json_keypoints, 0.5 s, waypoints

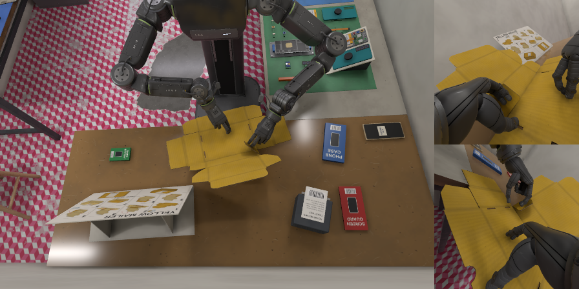R 435 26 15, -1 -1 -100, 76 65 -2, 81, tips 12 -11 103, 20 88 105, 5 90 105, -9 34 55, -18 33 50. L 523 162 41, 22 -41 -89, -86 35 -37, 32, tips 13 -16 104, 20 -60 105, 5 -61 105, -8 -34 56, -18 -33 50. Base. Camera 966 146 1089, -37 -12 -92, -5 99 -11
{"right": {"points": [436.9, 27.7, 134.8, 397.3, -6.5, 15.6, 473.5, 59.2, 14.0], "thumb": [12.3, -10.6, 103.2], "index": [20.0, 88.0, 104.7], "middle": [5.4, 89.9, 104.5], "ring": [-8.5, 33.7, 55.3], "little": [-18.1, 32.6, 50.2]}, "left": {"points": [497.2, 210.4, 147.8, 500.8, 170.6, 31.7, 545.6, 152.5, 50.9], "thumb": [12.5, -16.4, 104.0], "index": [20.3, -60.4, 104.9], "middle": [4.6, -61.4, 104.8], "ring": [-8.2, -34.0, 55.6], "little": [-18.1, -33.0, 50.3]}, "base": [0.0, 0.0, 0.000]}

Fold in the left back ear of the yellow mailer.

{"right": {"points": [478.7, -16.2, 158.4, 439.8, -45.2, 42.4, 499.1, 0.5, 35.4], "thumb": [12.5, 6.9, 104.0], "index": [20.0, 75.2, 105.0], "middle": [5.4, 70.9, 105.2], "ring": [-8.6, 33.7, 55.3], "little": [-17.9, 32.5, 50.2]}, "left": {"points": [500.6, 206.9, 154.0, 502.1, 170.4, 36.8, 547.9, 152.0, 54.9], "thumb": [12.6, -15.8, 103.9], "index": [19.6, -60.9, 104.7], "middle": [4.7, -62.0, 105.0], "ring": [-8.2, -34.3, 54.9], "little": [-17.9, -33.0, 50.3]}, "base": [0.0, -0.2, 0.000]}
